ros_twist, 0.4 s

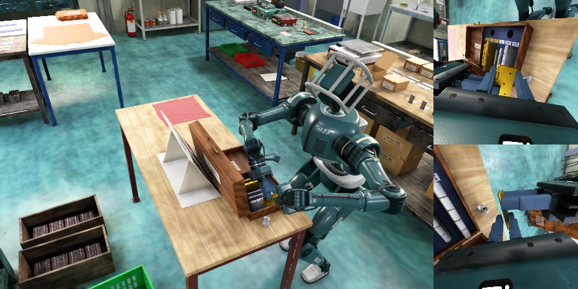R 482 205 151, -3 71 -71, -2 71 71, 13. L 446 225 148, -15 -70 -70, -2 71 -71, 40. Base. Camera 1053 963 1066, -33 -74 -58, -92 40 2

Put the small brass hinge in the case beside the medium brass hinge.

right_twist: {linear: {x: 0.000, y: 0.000, z: 0.000}, angular: {x: 0.00, y: 0.00, z: 0.00}}
right_gripper: {position: 0.000}
left_twist: {linear: {x: 0.001, y: -0.001, z: -0.001}, angular: {x: -0.01, y: -0.01, z: 0.01}}
left_gripper: {position: 0.057}
cmd_vel: {linear: {x: 0.000, y: 0.000}, angular: {z: 0.000}}
